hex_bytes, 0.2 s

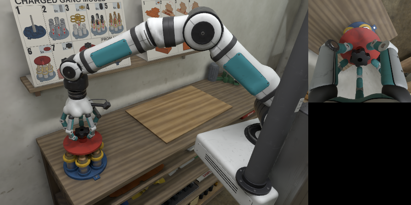R -233 551 680, 0 100 0, -82 0 -58, 68, tips 0 -42 146, 39 -13 147, 25 34 147, -25 34 147, -40 -13 147. Base. Camera 723, 4 52 86, 100 -7 0

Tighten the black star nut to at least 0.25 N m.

7F480080180680B2FD929800800800800800800800800800800800800800800800800800800
